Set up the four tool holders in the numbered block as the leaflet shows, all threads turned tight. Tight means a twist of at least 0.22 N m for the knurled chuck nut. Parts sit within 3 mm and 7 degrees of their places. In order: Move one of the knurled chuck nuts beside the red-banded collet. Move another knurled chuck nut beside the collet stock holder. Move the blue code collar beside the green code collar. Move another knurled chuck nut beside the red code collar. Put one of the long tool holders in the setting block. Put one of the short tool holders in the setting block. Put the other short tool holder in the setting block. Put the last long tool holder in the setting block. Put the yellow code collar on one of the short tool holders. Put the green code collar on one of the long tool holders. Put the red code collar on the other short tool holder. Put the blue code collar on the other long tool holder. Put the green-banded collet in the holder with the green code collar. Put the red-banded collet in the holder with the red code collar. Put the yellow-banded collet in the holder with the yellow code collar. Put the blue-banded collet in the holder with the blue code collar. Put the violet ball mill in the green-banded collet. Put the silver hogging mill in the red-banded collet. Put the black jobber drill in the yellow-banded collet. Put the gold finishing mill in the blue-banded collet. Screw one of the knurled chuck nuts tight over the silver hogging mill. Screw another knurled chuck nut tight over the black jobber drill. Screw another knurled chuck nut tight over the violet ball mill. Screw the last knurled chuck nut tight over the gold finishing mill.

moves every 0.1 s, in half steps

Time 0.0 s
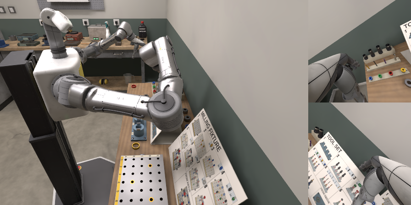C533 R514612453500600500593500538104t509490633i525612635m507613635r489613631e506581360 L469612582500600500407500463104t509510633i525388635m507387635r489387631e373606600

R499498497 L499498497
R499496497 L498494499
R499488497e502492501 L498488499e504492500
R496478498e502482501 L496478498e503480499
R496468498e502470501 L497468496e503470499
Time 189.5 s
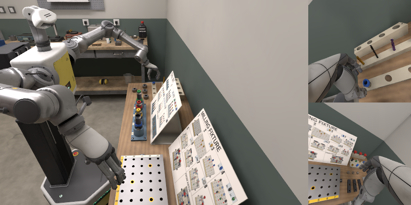C533 R461611330500600500587500450104t509490633i525612635m507613635r489613631e355536336 L494667599500600500404500470048t513481634i525417636m507417635r489416631e400570618

L498498500
hold
L498508500t501496500i500504500m500504500r500504500
L500524500t501492500i500508500m500507500r500507500
L500534500t502489500i500510500m500510500r500510500
L500534500t502489500i500511500m500510500r500511500
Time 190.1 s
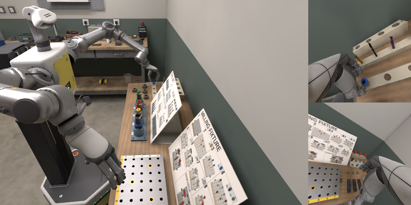C533 R461611330500600500587500450104t509490633i525612635m507613635r489613631e355536336 L494671599500600500404500471033t515474634i525424636m507424635r489423631e402572617

L498526502t502490500i500511500m500511500r500511500
L498516500t501491501i500506500r500505500
Lt499504500i500504500m500506500r500505500
Lt500497498i499502499m500500499r500505500
Lt501492496i499505498m500501498
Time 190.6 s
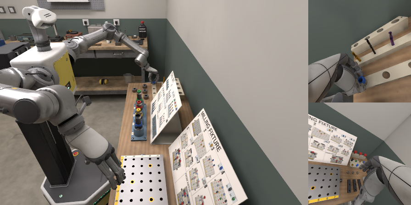C533 R461611330500600500587500450104t509490633i525612635m507613635r489613631e355536336 L494675599501600500404501470020t515470635i525434636m507433636r489435632e403574617

Lt501490497i499503499
Lt501492498r500502500
L496486499t500493499i499504499m500503500
L498464500t500494499
L499448486i500505498
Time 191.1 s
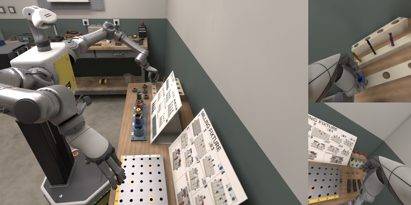C533 R461611330500600500587500450104t509490633i525612635m507613635r489613631e355536336 L494674599500600500404500470018t516467634i525433636m507432636r489439632e402573617

L498444463500504500500t500493498
L499450435500508502500t500492498
L500458411500510502500t501490498i499505499
L498464396500510500500t501489497i499506498m499503498e532482479
L494468393500510500500t501490497m499504498e537482476
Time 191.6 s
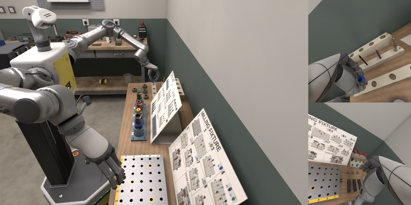C533 R461611330500600500587500450104t509490633i525612635m507613635r489613631e355536336 L494661581500600500403500476018t516466634i525433635m507432636r489439632e404567615

L491470391500510500500t501489497i499508498m500505498r500501500e539482472
L491474393500510500500t501489497
L489474390500510500500t500489497
L489474390500510502500t500489497
L489476390500510502500t500489497
